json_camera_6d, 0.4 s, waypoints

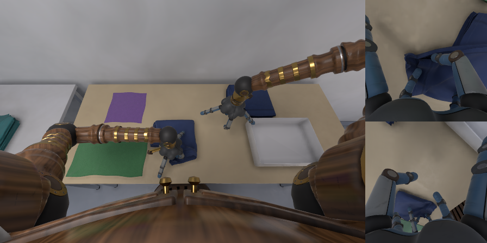R 256 -13 859, 0 47 88, -22 86 -46, 66, tips 0 -43 179, 146 0 158, 0 43 179, -144 0 159. L -62 194 887, 0 47 88, -89 -40 21, 44, tips 0 32 179, 146 0 158, 0 -31 179, -146 0 157. Base. Camera 1704, 0 -47 -88
{"right": {"position": [0.256, -0.013, 0.859], "rotation": [0.976, 0.196, -0.100, -0.220, 0.859, -0.463], "gripper": 0.066, "thumb": [0.000, -0.043, 0.179], "index": [0.146, 0.000, 0.158], "middle": [0.000, 0.043, 0.179], "ring": [-0.144, 0.000, 0.159]}, "left": {"position": [-0.062, 0.194, 0.887], "rotation": [-0.448, 0.790, -0.418, -0.894, -0.395, 0.211], "gripper": 0.044, "thumb": [0.000, 0.032, 0.179], "index": [0.146, 0.000, 0.158], "middle": [0.000, -0.031, 0.179], "ring": [-0.146, 0.000, 0.157]}, "base": [0.000, 0.000, 0.000]}

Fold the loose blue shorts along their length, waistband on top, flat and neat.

{"right": {"position": [0.256, -0.013, 0.859], "rotation": [0.975, 0.196, -0.101, -0.220, 0.859, -0.463], "gripper": 0.066, "thumb": [0.000, -0.044, 0.179], "index": [0.147, 0.000, 0.157], "middle": [0.000, 0.043, 0.179], "ring": [-0.147, 0.000, 0.157]}, "left": {"position": [-0.062, 0.194, 0.887], "rotation": [-0.448, 0.790, -0.418, -0.894, -0.395, 0.211], "gripper": 0.002, "thumb": [0.000, 0.014, 0.171], "index": [0.136, 0.000, 0.165], "middle": [0.000, -0.007, 0.166], "ring": [-0.137, 0.000, 0.165]}, "base": [0.000, 0.000, 0.000]}
